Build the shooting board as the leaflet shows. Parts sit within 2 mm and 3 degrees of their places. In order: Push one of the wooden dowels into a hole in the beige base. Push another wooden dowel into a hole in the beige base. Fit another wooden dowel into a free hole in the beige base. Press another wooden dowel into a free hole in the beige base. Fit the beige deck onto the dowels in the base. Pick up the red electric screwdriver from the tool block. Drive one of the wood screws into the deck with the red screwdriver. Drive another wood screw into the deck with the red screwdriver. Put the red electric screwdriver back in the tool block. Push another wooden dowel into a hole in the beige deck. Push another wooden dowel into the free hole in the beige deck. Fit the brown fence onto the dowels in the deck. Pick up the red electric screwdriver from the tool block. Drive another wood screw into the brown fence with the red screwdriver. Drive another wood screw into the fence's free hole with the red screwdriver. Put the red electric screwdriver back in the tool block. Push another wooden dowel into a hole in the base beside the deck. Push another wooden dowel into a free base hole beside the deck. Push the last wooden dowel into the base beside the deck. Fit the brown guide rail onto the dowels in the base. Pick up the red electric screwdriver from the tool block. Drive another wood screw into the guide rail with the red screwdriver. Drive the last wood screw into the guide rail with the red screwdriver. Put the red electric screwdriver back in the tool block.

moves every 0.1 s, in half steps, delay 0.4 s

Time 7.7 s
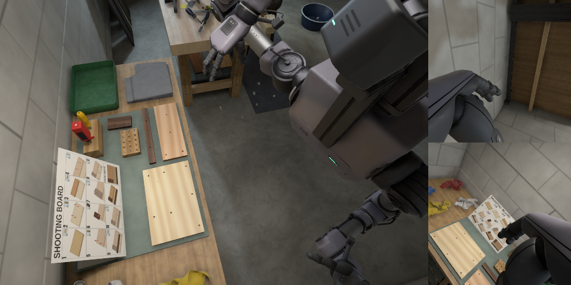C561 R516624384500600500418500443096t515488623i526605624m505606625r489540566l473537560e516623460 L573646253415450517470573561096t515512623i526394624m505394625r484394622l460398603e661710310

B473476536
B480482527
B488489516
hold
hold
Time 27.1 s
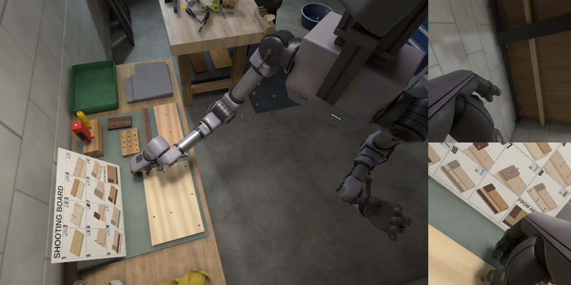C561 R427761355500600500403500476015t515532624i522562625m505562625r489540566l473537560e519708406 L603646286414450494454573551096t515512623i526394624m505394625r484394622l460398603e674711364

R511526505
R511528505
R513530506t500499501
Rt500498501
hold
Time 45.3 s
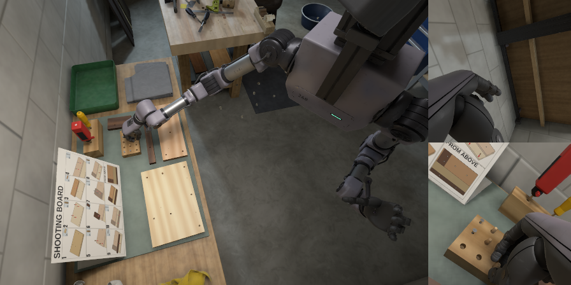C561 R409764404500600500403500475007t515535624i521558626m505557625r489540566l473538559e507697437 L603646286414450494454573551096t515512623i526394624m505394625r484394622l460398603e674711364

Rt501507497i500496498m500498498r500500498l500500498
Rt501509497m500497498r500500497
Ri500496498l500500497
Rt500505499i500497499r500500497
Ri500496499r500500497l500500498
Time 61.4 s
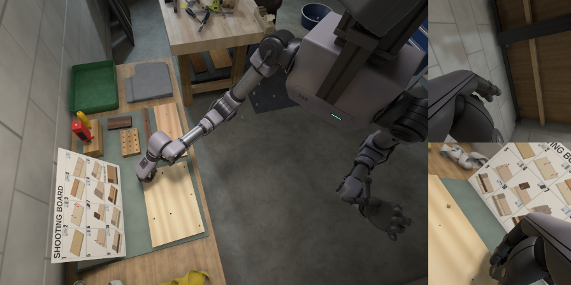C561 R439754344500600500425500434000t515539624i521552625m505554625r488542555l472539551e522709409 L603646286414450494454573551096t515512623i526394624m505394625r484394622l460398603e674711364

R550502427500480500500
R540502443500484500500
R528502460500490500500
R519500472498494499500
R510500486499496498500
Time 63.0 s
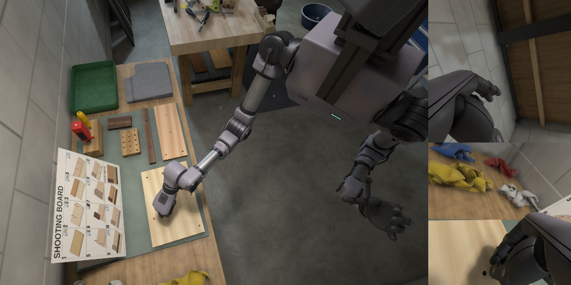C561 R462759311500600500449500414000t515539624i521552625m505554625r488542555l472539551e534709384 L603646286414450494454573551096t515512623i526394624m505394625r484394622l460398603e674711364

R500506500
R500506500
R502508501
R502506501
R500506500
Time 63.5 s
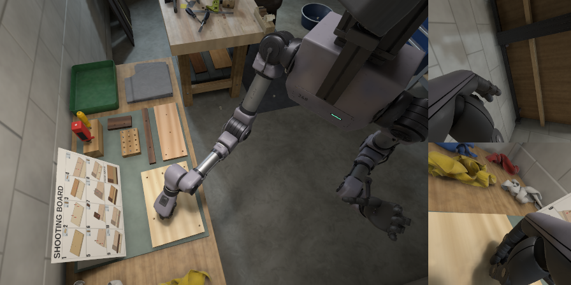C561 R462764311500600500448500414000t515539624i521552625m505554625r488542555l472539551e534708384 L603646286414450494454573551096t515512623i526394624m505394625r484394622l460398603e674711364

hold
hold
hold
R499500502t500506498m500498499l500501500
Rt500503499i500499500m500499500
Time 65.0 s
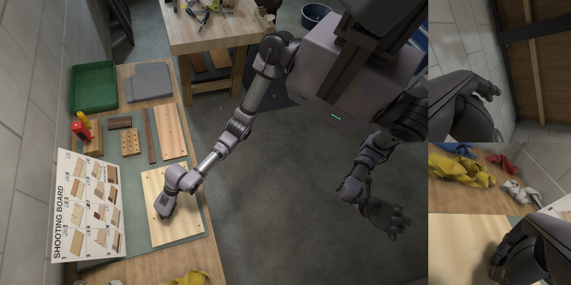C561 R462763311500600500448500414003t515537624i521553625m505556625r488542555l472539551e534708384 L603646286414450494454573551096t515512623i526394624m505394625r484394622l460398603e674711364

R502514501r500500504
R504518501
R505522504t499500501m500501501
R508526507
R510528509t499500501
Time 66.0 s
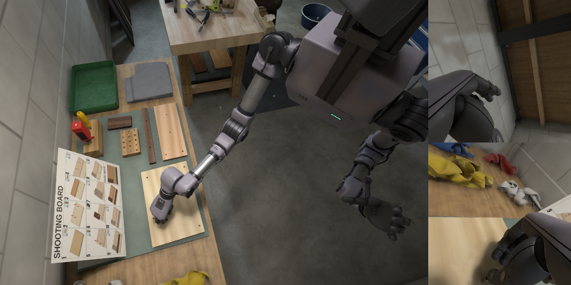C561 R458764307500600500448500414013t515533624i522561625m505562626r489540566l473537559e531706381 L603646286414450494454573551096t515512623i526394624m505394625r484394622l460398603e674711364

Rt499496501
R510526507t499495501
R508520507
R505506504
R502490501t500494502
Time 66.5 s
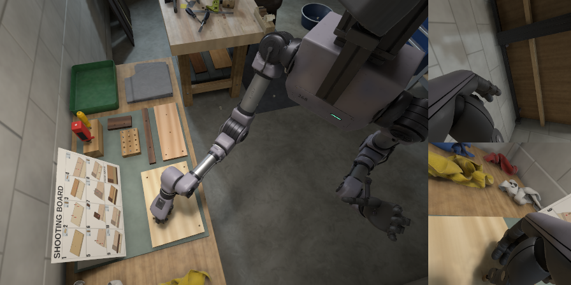C561 R458764308500600500448500414012t515534624i522561625m505562626r489540566l473537559e531706381 L603646286414450494454573551096t515512623i526394624m505394625r484394622l460398603e674711364

R501476498499500502500
R497464497t501500500
R500462500t500503499
R500462500t500503499
R500472500
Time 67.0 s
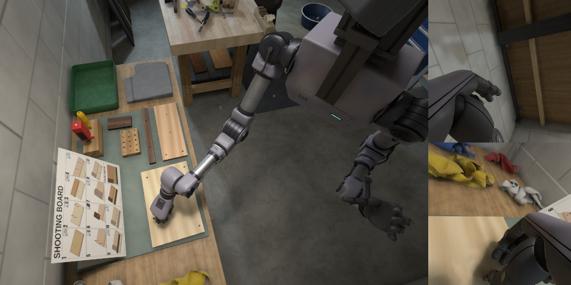C561 R459763308501600500448501414016t514530625i522561625m505562626r489540566l473537559e531706381 L603646286414450494454573551096t515512623i526394624m505394625r484394622l460398603e674711364

R500482500
hold
hold
R500500500
hold
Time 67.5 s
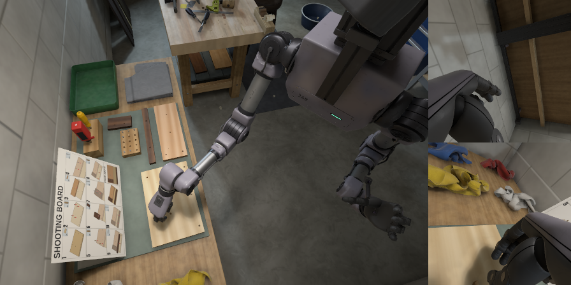C561 R458754307499600500448499414015t515531624i522561625m505562626r489540566l473537559e531706381 L603645286414450494454573551096t515512623i526394624m505394625r484394622l460398603e674711364

Ri500502501
Rt500493502i501510503m500505501r500500503l500500501
Rt500478503i502525503m500518503r501499519l501498511
Rt500465500i503533500m500533501r499520547l499506534
Rt500464497i503530497m500535499r496554552l493535547
Ri502521496m500523498r495559535l488561533
Rm500514497r496543510
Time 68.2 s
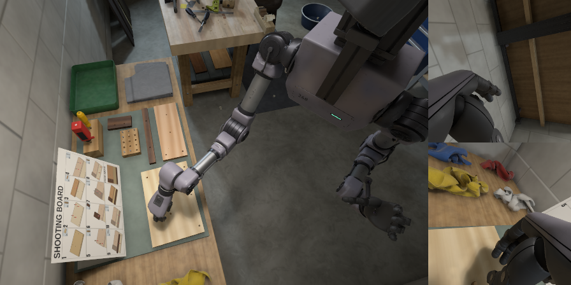C561 R458753308500600500448500414024t515528626i522568627m505565626r489539568l473537560e531706381 L603645286414450494454573551096t515512623i526394624m505394625r484394622l460398603e674711364

Rm500506499r498518499l494528496
Rr499511498l497512495
Rm500501500l498508496
Rl499505498 B500497497
B499490488
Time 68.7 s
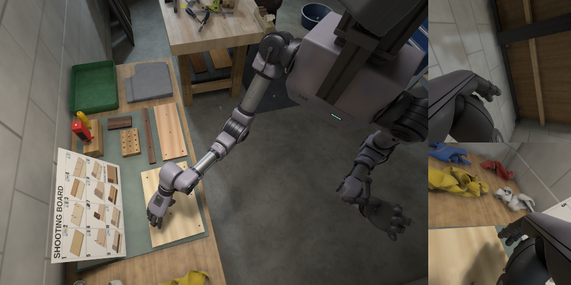C561 R458753308500600500448500414096t515489623i526606624m505604626r485598623l462593608e531706381 L603646286414450494454573551096t515512623i526394624m505394625r484394622l460398603e674711364

R498500501 B497479475
B495467461
B494457449
B493449440
B491444433
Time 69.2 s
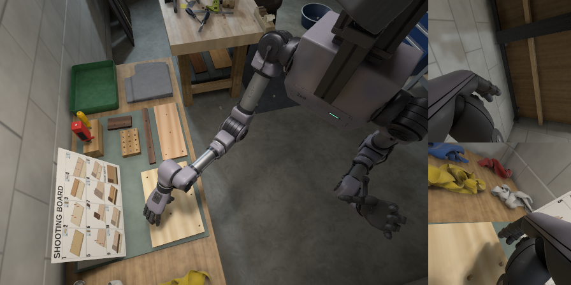C561 R455753313500600500446500416096t515488623i526606624m505606625r484606622l460602603e530706383 L599645288413450496456573552096t515512623i526394624m505394625r484394622l460398603e673711364

B490439427
B489437424
B489437424
B489439427
B490443432
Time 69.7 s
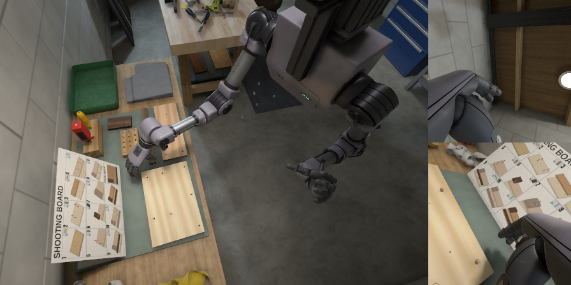C561 R427753368499600500430500429096t515488623i526606624m505606625r484606622l460602603e516706417 L562645313415450515468573561096t515512623i526394624m505394625r484394622l460398603e652711371

B492450440
B494459450
B496468462
B497478474
B499490487
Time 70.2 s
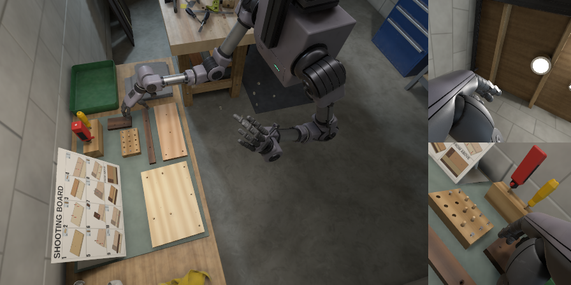C561 R409753445499600500413500450096t515488623i526606624m505606625r484606622l460602603e508706469 L525646356422450537485572567096t515512623i526394624m505394625r484394622l460398603e626711387

hold
hold
hold
hold
hold
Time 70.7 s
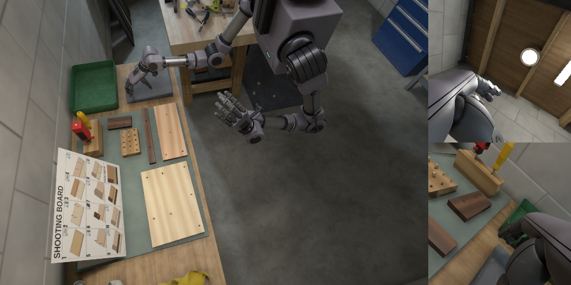C561 R408753475500600500408500460096t515488623i526606624m505606625r484606622l460602603e510706493 L514646374426450545492572568096t515512623i526394624m505394625r484394622l460398603e616711397

R504500499500494500500t500504501i500499500r500499500 L494512500493502498500t500499500i500501500m500501500r500501500
R509500495498490501500t500509501i500496501m500496500r500496500l501498501 L486526503486506496500t500496501i500504501m500504500r500504500l501503502
R514500491496486501500t500510501i499493501m500493500r501492500l501495503 L478540503478510493500t500493501i499507501m500508500r501507500l501505503
R514500493496482501500t500507501i499492501m500490500r501490500l502493504 L474548505474510492500t500492501i499507501m500510500r501509500l502508504
R518502492498480501500m500495500r500495500 L470556504471512491500t500493500i499506500m500505500r500505500l501503502
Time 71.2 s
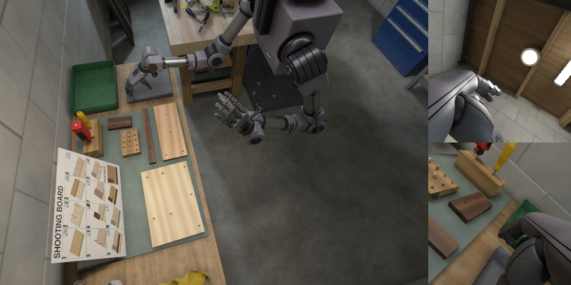C561 R408753474500600500409500459096t515488623i526606624m505606625r484606622l460602603e510706492 L514646374426450545493573568096t515512623i526394624m505394625r484394622l460398603e616711396

R518500492498478501500i500496500m500495500r500496500l500499501 L468558505469512489500i500504500m500504500r500505500l501503501
R520500491496476501500t500505500i500499500m500501500l500499500 L466560505466512488500t500491501i500504500
R520500491496476501500t500501500m500499500r500499500 L467560507468514488500t499499500i500501500m500501500r500501500
R520502491496476501500t500501500i500499500m500499500 L467560507469514489500m500501500r500501500
R520502489494476502500t500498500m500498500 L467558507467514490500
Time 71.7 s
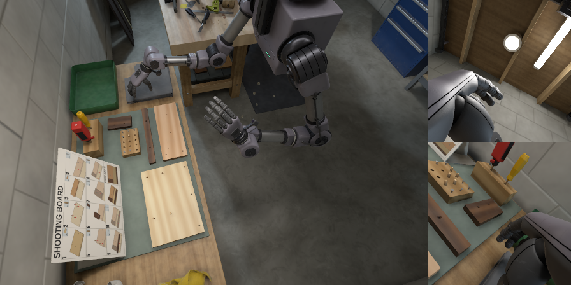C561 R412753472499600498416498445083t515499625i525596626m505597625r485596622l462594607e511707494 L507659376428467562504586550083t516502624i525404626m505403625r485403622l462405607e616709380

R520500491494476502500 L467558507466512488500t500502500
R522500490496474501500 L467558507466512488500
R520500491496474501500 L467558507467514490500
R520502489496476499500 L465558508469514489500
R520502491496476499500 L465560508468512488500
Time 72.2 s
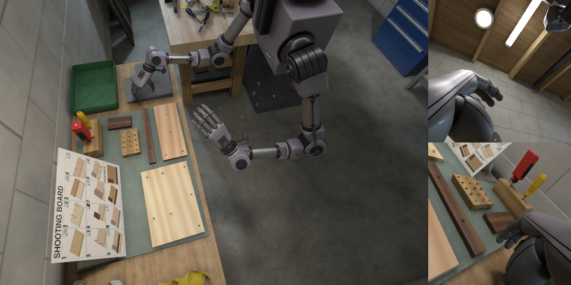C561 R417753469497600494431494428080t515500625i525594626m505595625r485595622l462593607e513709498 L498676378435496576517596520080t515500624i525406626m505405625r485406622l463410609e608709367

R522502490496474501500 L467560507466512488500
R522500490496474501500 L467558509466514488500
R521500488496476501500 L465558510466514488500
R520500489496476501500 L465558510467512490500
R520502489496476501500 L467558509467512490500
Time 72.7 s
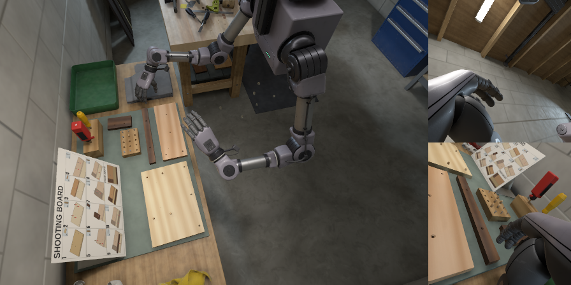C561 R423753466498599490450490414080t515499625i525594626m505595625r485595622l462593607e513709500 L489694380446525580528595489081t515501624i525406626m505406625r485406622l463410609e595710362

R520500491496476501500 L467558509467514490500
R520500491496474501500 L465558510467514490500
R520500491496474501500 L466558512469512489500
R520500489496476499500 L464560512466512488500
R520500489496476499500 L464560512466514488500
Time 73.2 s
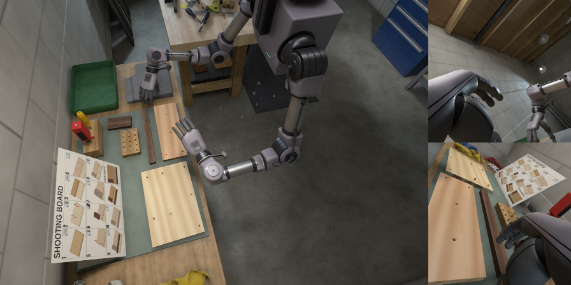C561 R429754463499599487472487405080t515499625i525594626m505595625r485595622l462593607e513709502 L481711383459554574533584457081t515501624i525406626m505406625r485406622l463410609e581711360

R520500489496476501500 L465558510467514490500
R521502488496474501500 L466560512467512490500
R520502489496474501500 L466560512466512488500
R516500492496476501500 L465560514466512488500
R514500493496478501500 L465560514467512490500
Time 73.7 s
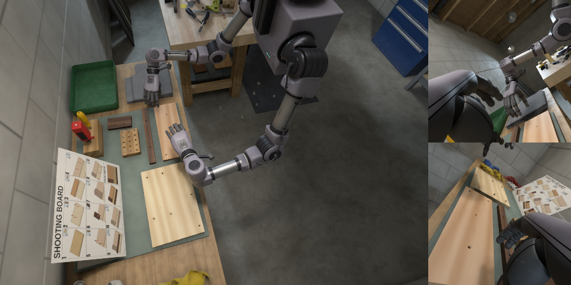C561 R434754460501599483495483402080t515499625i525594626m505595625r485595622l462593607e511708501 L472728386474577558533564430081t515501624i525406626m505406625r485406622l463410609e564710363

R513502494498480501500 L468560513467514490500
R513504494498484501500 L468556511470512491500
R511508494498490501500 L475546508477508493500
R509512495498494501500 L487534506486506496500
R507516496499496498500 L494528502493502498500
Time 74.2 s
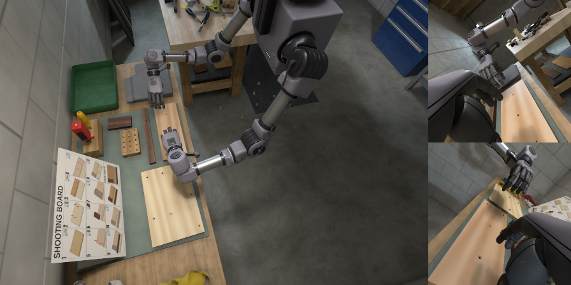C561 R439754458503598481517480403080t515499625i525594626m505595625r485595622l462593607e509707500 L463745388489593534529536411081t515501624i525406626m505406625r485406622l463410609e549707368

R504516499 L496524501
R500510500500500500500 L500516500498500501500
hold
hold
R500498500
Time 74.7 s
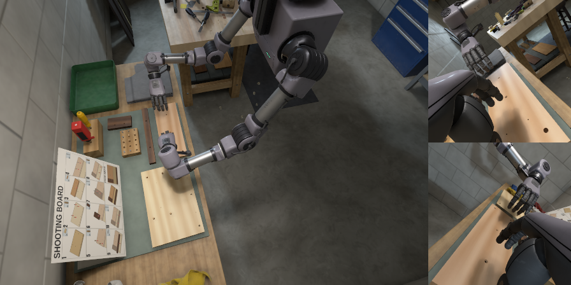C561 R441757457505598480524479405080t515499625i525594626m505595625r485595622l462593607e508706498 L459756389495598521524521405081t515501624i525406626m505406625r485406622l463410609e539704371

hold
hold
R500518500 L500518500
R500536500 L500534500
R502542499 L503542501
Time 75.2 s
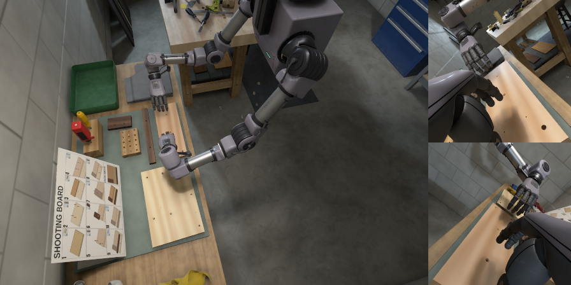C561 R441758457505598480524479405080t515499625i525594626m505595625r485595622l462593607e508706498 L459758389495598520524521405081t515501624i525406626m505406625r485406622l463410609e539704372

R499538498 L502538499
R500530500 L502530499
R500518500 L499518498
R500508500
L500502500
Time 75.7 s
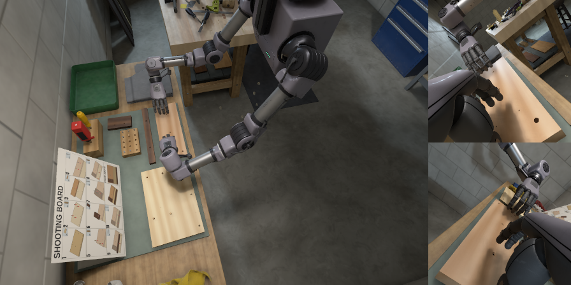C561 R441765457505598480524479405080t515499625i525594626m505595625r485595622l462593607e507705497 L459765389495598520524521405081t515501624i525406626m505406625r485406622l463410609e538703372

hold
hold
R502500495 L498500505
R502500489 L498500511
R503500484 L495500516
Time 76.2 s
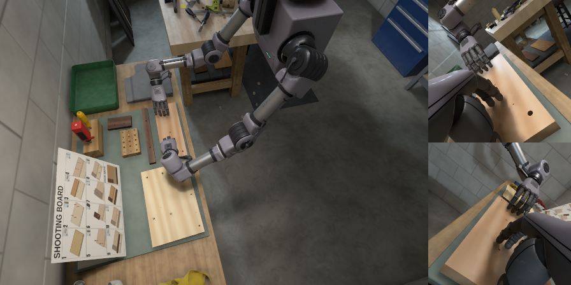C561 R441768456505598480524479405080t515499625i525594626m505595625r485595622l462593607e506704497 L459768389495598520524521405081t515501624i525406626m505406625r485406622l463410609e536702372

R506500479 L494500521
R506500479 L494500521t500495501
R506500481t501508501 L496500518502500499500t500491501
Rt501512502 Lt501488502
Rt501515502 L498498511t501484502
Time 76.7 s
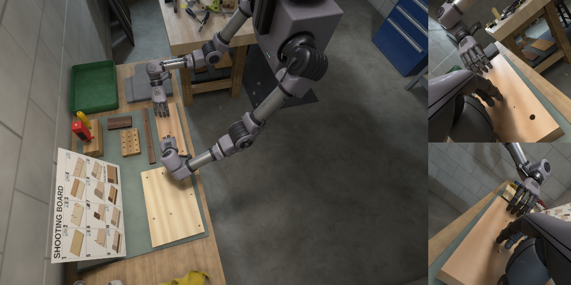C561 R442768454505598480524480405085t515494624i525594626m505595625r485595622l462593607e506705496 L458768391495598519524520405086t515506624i525406626m505406625r485406622l463410609e536703373

R504494488t500517502 L499494511t501482502
R504488488t500519502 L499488511t501480502
R504474488t500521502 L498474511t501479502
R502464489t500523502 L496462512t500477502
R502456487t500525501 L496454512t500476501
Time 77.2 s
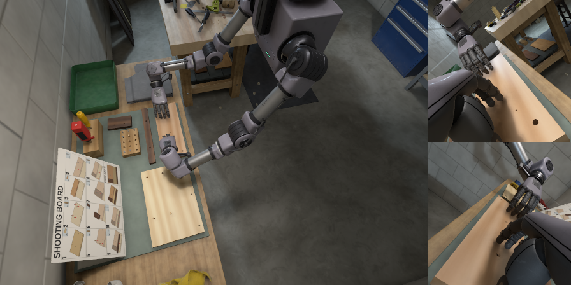C561 R442768453505598481524481405091t515489623i525594626m505595625r485595622l462593607e507705494 L458768393495598519525520405090t515511623i525406626m505406625r485406622l463410609e536703374

R504454486t501526501 L496452512t501474501
R503456484t501527501 L494456513t501473501
R503466484t501528500 L495466516t501472500
R503478484t501529500 L497478516t501471500
Rt501530500 Lt501470500
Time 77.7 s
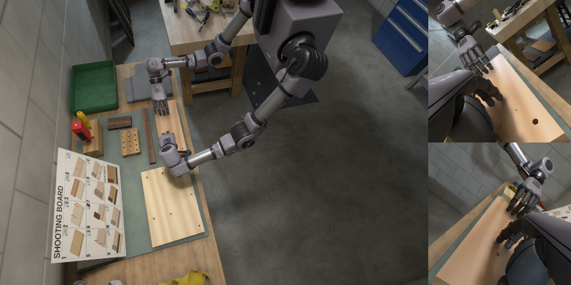C561 R442761453505598481524481405088t515491623i525594626m505595625r485595622l462593607e509706495 L458760393495598519525519405088t515509623i525406626m505406625r485406622l463410609e538704374

R506496479t501530499 Lt501470499
R506496479496498499500 Lt501470499
Rt501530499 Lt501469499 B500501500
Rt501531499 Lt500469499 B502505501
Lt500468499 B504514501
Rt501532499 B507524502
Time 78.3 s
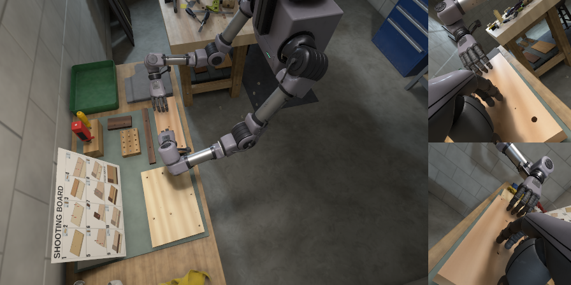C561 R442755454505598482524481405086t515494624i525594626m505595625r485595622l462593607e510707496 L459755392496598518525519405086t515506624i525406626m505406625r485406622l463410609e539705373

Lt501467499 B510534502
R504496475t501533499 B513542503
Lt502466499 B516549503
Rt501534499 B518555504
Lt502465499 B519559504
